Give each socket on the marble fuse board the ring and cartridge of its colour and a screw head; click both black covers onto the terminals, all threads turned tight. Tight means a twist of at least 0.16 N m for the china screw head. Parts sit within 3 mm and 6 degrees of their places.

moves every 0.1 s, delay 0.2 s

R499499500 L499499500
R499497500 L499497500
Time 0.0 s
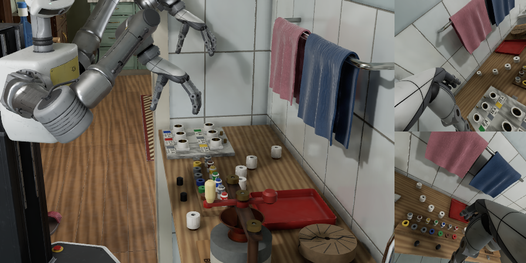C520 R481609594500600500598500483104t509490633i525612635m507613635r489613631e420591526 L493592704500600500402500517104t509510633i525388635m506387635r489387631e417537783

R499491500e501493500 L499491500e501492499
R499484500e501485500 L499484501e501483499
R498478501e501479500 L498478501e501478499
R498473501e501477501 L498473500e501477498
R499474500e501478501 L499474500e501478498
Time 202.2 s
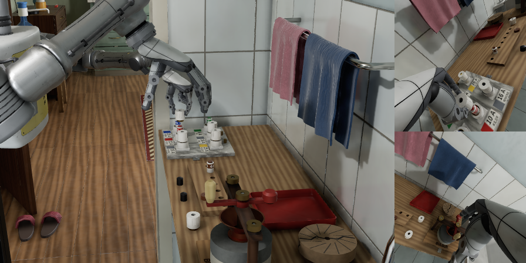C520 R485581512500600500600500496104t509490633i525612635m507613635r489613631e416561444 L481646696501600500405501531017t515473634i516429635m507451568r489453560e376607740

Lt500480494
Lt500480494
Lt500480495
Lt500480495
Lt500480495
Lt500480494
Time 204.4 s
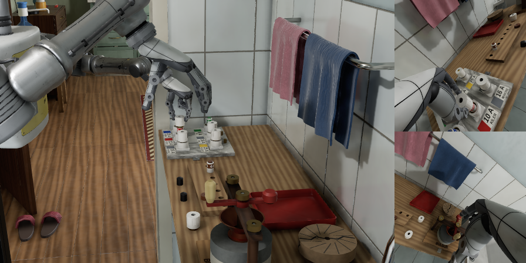C520 R485581512500600500600500496104t509490633i525612635m507613635r489613631e416561444 L480652696500600500405500531017t515473634i516429635m507451568r489453560e375610738

L499504500t499480495
L499504500t499480494
L499505500t499480494
L499505500t499480494
L499504500t498480495
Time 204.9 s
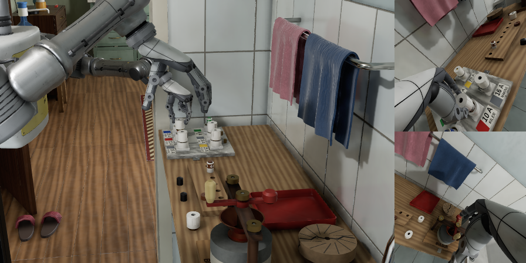C520 R485581512500600500600500496104t509490633i525612635m507613635r489613631e416561444 L480654696500600500405500531017t515473634i516429635m507451568r489453560e375612738

L499504500t498480495
L499504499t498480495
L499502499t498480494
L499498500t498481495i504520494
L498498500t498481495
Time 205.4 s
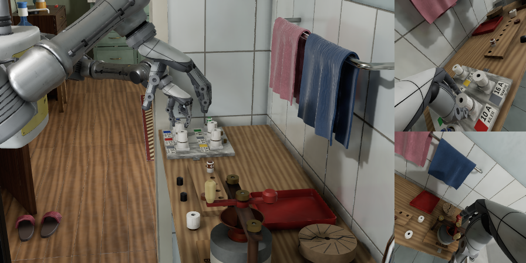C520 R485581512500600500600500496104t509490633i525612635m507613635r489613631e416561444 L480657696500600500405500531016t515472634i516428635m507451568r489453560e375614737

Lt498481495
Lt498481495
Lt498481495
Lt498482495
L499499499t498484496i501518495
L505498496t499493498i500508498
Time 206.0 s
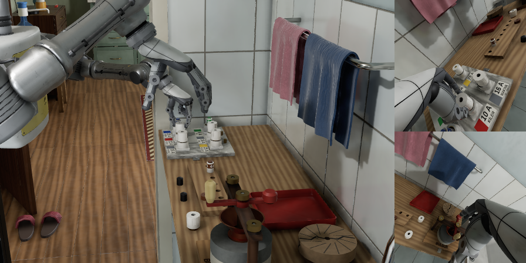C520 R485581512500600500600500496104t509490633i525612635m507613635r489613631e416561444 L480657696500600500405500530016t515472634i518428635m507451568r489453560e375614737

L513497494t500499500i501500500
L519498501500500500500t500498500i501497501
L521498510t501493499i500494501
L524499510t502489499
L525499505t502490499i500497500
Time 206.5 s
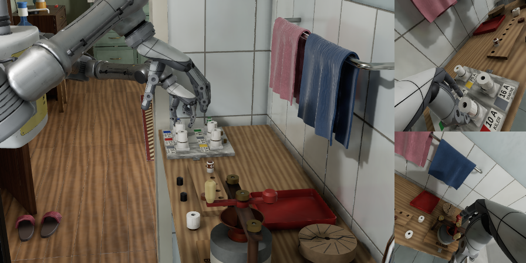C520 R485581512500600500600500497104t509490633i525612635m507613635r489613631e416561444 L485657697500600500405499530030t513486635i518428636m507451568r489453560e380614737

L511498492t501495499i500496500
L491498478t500501500m500501505r500502504
L480499473i499498500m500501506r500503507
L478500474t499508501i499499500m499500506r500502507
L474501483t497516503m499500505
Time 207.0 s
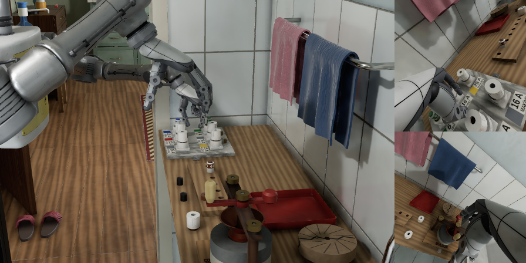C520 R485581512500600500600500496104t509490633i525612635m507613635r489613631e416561444 L491657693500600500405500531012t516466632i517423636m507452571r489455563e386616736

L473501494t497517502
L488500509t498512501
L507500521t500501500m500500502r500500502
L517500526t501496500
L520500525t502491500m500500502
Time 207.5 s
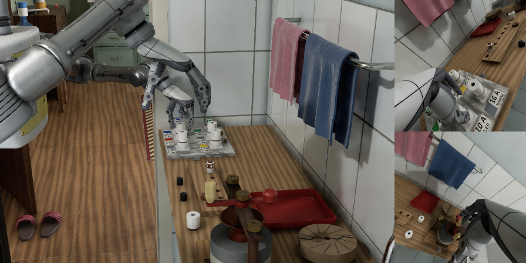C520 R485581512500600500600500496104t509490633i525612635m507613635r489613631e416561444 L482657690500600500405500530029t513482634i517422636m506453577r489456568e379616736

L523500517t503484499
L525499507t503483499
L511498492t502489499
L491498478t500499500r500501501
L480498473t499504501m500500501
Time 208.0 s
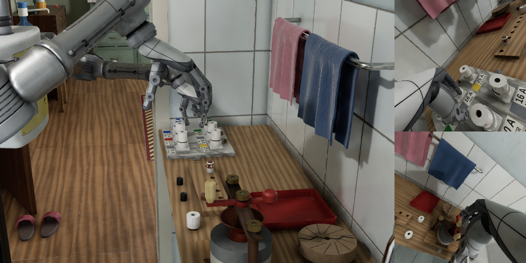C520 R485581512500600500600500496104t509490633i525612635m507613635r489613631e416561444 L494658698500600500405500531020t515474634i517422636m507453579r489456570e386614736

L478500474t499509501
L475502483t497516502
L474502494t497517502
L487501509t498514501
L506500521t500501500
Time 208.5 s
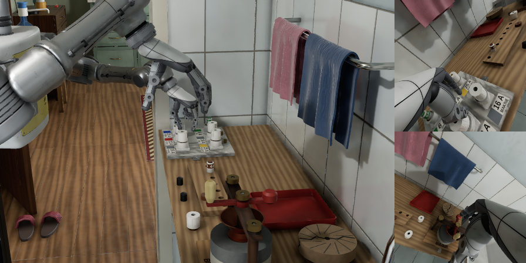C520 R485581511500600500600500496104t509490633i525612635m507613635r489613631e415561444 L484657687500600500405500530021t514475634i517422636m507453580r489457571e383617735

L517500525t501496500e508494502
L520499525t502491500e511496501
L523499517t503484500e517499499
L525499506t503483499e522503496
L511498492e514505496
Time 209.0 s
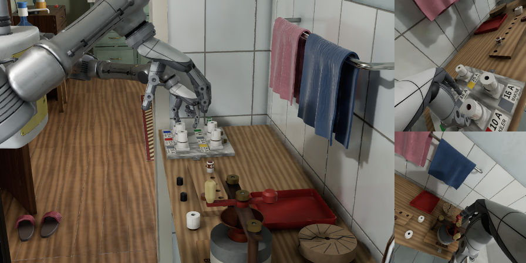C520 R485581512500600500600500496104t509490633i525612635m507613635r489613631e416561444 L488658698500600500405500530032t513485635i517422636m507453580r489457571e381614737

L490498478t500500499e500508497
L480499473t499504500
L479500474
L475501483t497516503
L473502494t497516503
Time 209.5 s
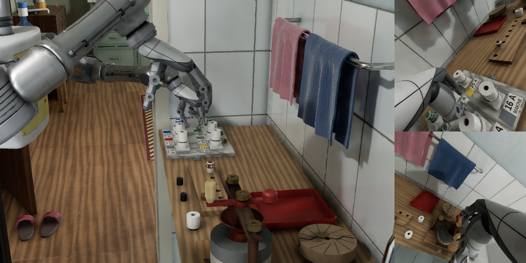C520 R485581512500600500600500496104t509490633i525612635m507613635r489613631e416561444 L489657690500600500405500531011t516465632i517422636m507453580r489457571e386616735

L487501509t498513502
L507500521t500501500
L517500525t501496499
L519499525
L523499518t503484499
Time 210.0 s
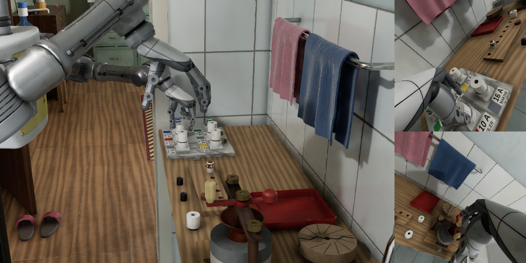C520 R485581512500600500600500496104t509490633i525612635m507613635r489613631e416561444 L484658692500600500405500530035t512489635i517422636m507453580r489457571e380615736

L525498507t503483499
L511498491
L491499478t500499500
L480499474t499504501
L478500473
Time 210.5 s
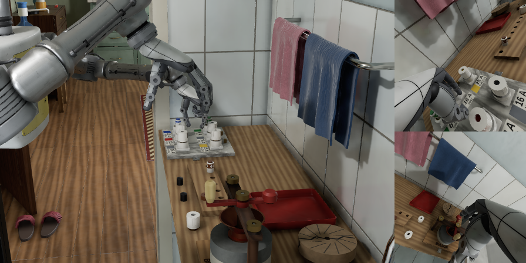C520 R486581512500600500600500496104t509490633i525612635m507613635r489613631e416561444 L493658696500600500405500531019t515473634i517422636m507453580r489457571e387614736

L474502480t497516503
L472502492t497518502
L480501499
Lt500501500
Lt501496500
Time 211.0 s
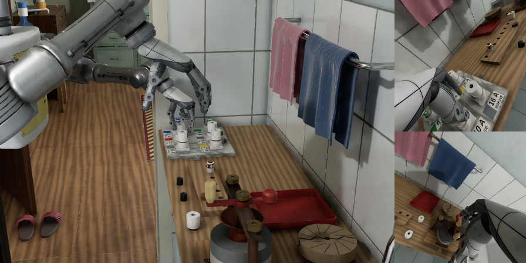C520 R485581511500600500600500496104t509490633i525612635m507613635r489613631e416561444 L481658687500600500405500530026t513480635i517422636m507453580r489457571e380617736

hold
L500499500i500502500
L505499510t501495500i500505500
L512499521t501494500i500506500
L505500521t501494500i500506500
